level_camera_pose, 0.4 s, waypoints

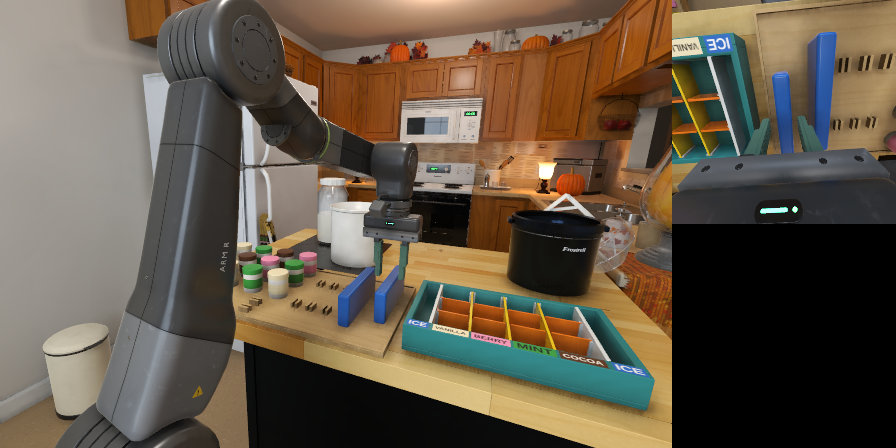R 116 242 640, 0 100 0, -92 0 40, 38. Base. Camera 337, 0 22 98, 100 -2 0
R529560410500600500408500540038 B500500500

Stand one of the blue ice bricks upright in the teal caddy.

R529568411
